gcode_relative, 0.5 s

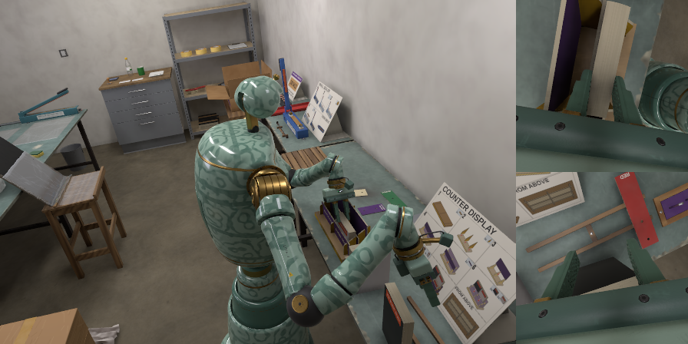R 381 -526 203, 30 -26 -92, -21 -96 21, 60. L 353 -37 90, 0 -42 -91, -100 -1 0, 26. Base. Camera -50 -1082 933, 9 87 -48, 98 -17 -13

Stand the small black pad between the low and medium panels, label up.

T2 G91 G1 X0.2 Y0.4 Z2.8 A0.0 B0.0 C0.0 S40.1
